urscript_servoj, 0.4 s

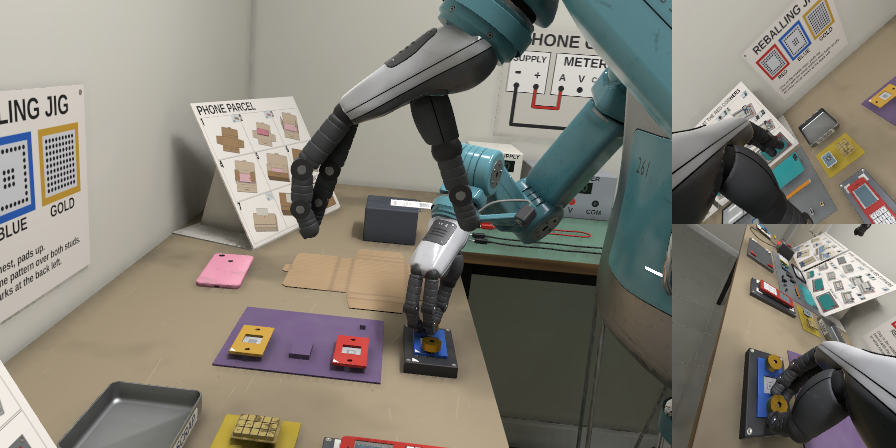R joints 27 24 -45 123 32 -80 6, 381 -41 37, -1 0 -100, 61 79 0, 16, tips 12 30 124, 24 60 125, 7 63 126. L joints 62 51 -29 121 58 -107 44, 476 282 260, -8 0 -100, -100 0 8, 96, tips 15 12 123, 21 -106 124, 4 -106 125. Torso joints 310. Base. Camera 511 730 374, 1 -96 -26, -100 -3 7
servoj([0.4715, 0.4229, -0.7807, 2.1489, 0.5571, -1.3903, 0.0967]) # right
rq_move(211) # right
set_thumb([0.012, 0.030, 0.124]) # right
set_index([0.024, 0.060, 0.125]) # right
set_middle([0.007, 0.063, 0.126]) # right
servoj([1.0804, 0.8887, -0.5059, 2.1121, 1.0119, -1.8651, 0.7618]) # left
rq_move(0) # left
set_thumb([0.015, 0.012, 0.123]) # left
set_index([0.021, -0.106, 0.124]) # left
set_middle([0.004, -0.106, 0.125]) # left
set_torso([0.310])
set_base([0.000, 0.000, 0.0000])

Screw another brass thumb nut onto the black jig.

servoj([0.4418, 0.3998, -0.7832, 2.1772, 0.4443, -1.4210, 0.1976]) # right
rq_move(252) # right
set_thumb([0.019, 0.054, 0.115]) # right
set_index([0.022, 0.050, 0.121]) # right
set_middle([0.006, 0.048, 0.119]) # right
set_base([0.000, 0.000, -0.0001])
